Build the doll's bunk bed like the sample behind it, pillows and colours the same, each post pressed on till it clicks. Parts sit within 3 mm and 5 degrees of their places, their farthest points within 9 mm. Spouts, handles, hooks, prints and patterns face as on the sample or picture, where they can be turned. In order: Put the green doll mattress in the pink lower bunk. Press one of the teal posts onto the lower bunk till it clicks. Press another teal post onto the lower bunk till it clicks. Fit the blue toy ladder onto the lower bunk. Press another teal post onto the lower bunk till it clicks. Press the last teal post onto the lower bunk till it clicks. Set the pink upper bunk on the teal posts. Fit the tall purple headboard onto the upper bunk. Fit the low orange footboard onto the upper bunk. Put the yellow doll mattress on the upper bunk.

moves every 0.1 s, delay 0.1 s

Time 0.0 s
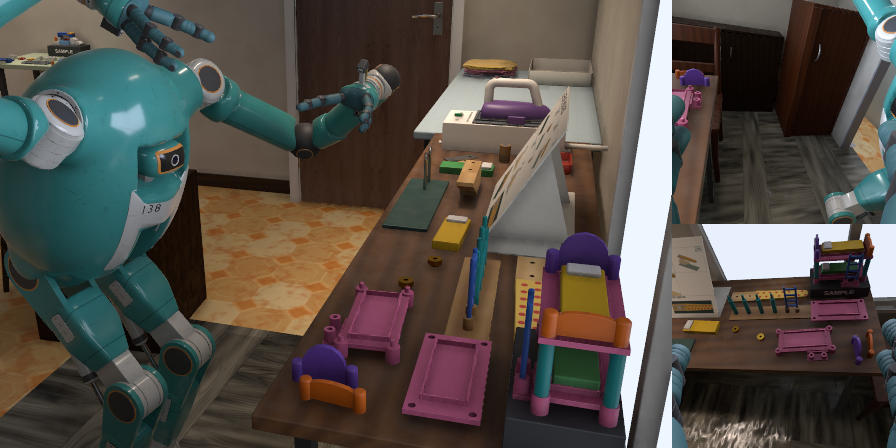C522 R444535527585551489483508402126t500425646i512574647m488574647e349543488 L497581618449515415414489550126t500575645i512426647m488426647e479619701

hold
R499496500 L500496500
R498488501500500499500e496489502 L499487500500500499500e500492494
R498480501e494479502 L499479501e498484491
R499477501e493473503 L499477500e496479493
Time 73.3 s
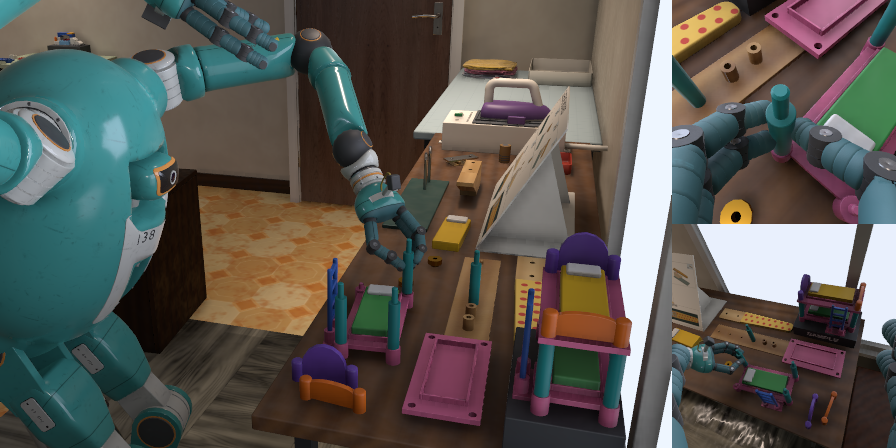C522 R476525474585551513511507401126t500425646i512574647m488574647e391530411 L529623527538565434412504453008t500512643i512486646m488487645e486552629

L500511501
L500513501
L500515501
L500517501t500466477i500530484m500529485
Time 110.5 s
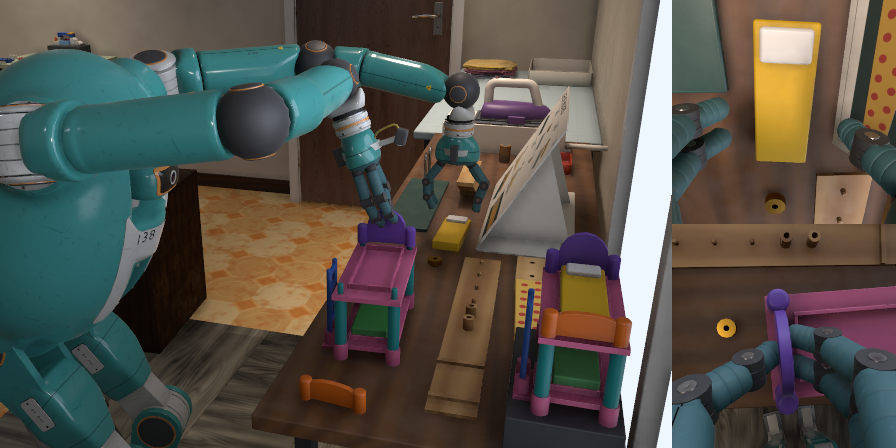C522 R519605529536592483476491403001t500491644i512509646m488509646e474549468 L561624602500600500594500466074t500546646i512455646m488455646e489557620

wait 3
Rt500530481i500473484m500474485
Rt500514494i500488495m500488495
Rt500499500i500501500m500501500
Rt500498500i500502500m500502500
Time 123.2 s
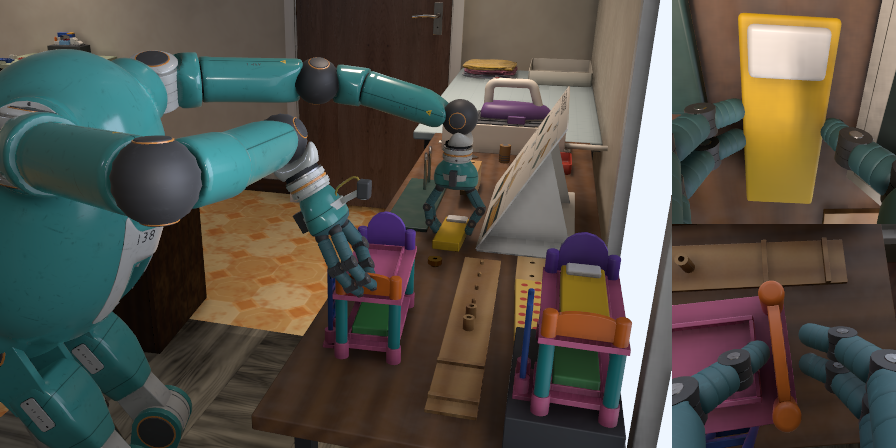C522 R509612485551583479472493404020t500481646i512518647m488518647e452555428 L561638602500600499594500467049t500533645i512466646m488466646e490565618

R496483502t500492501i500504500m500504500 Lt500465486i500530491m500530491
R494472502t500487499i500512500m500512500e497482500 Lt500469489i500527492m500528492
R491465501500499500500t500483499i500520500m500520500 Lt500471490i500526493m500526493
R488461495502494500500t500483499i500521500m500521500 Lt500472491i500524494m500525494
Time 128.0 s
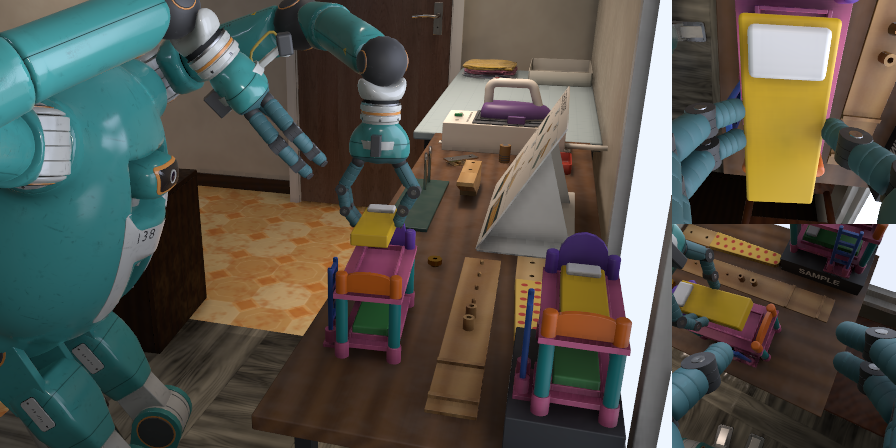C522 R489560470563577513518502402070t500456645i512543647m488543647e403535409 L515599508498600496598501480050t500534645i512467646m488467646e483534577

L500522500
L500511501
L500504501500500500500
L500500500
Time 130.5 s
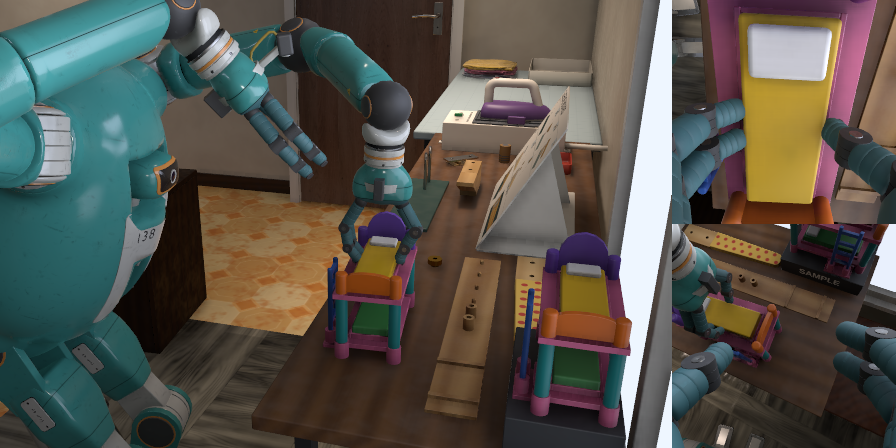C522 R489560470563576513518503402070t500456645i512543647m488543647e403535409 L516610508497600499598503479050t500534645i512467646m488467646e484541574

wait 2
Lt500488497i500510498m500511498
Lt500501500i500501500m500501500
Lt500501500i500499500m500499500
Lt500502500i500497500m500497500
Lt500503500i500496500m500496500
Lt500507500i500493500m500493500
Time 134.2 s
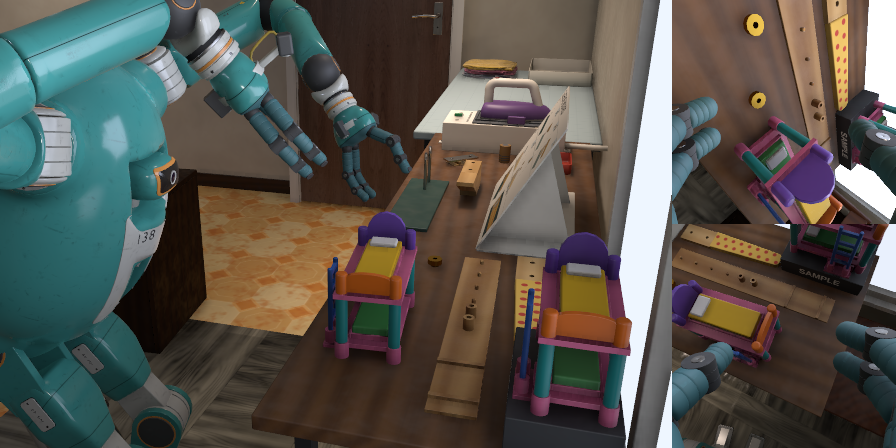C522 R489560470563576513518503402070t500456645i512543647m488543647e403535409 L522600567551577461561436454089t500554645i512447646m488447646e464532655

hold
hold
hold
hold
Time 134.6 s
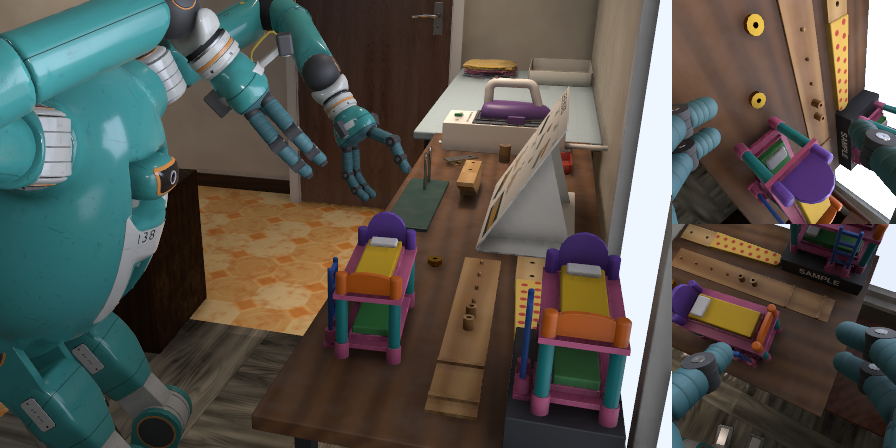C522 R489560470563576513518503402070t500456645i512543647m488543647e403535409 L522600567551577461561436454089t500554645i512447646m488447646e464532655

done
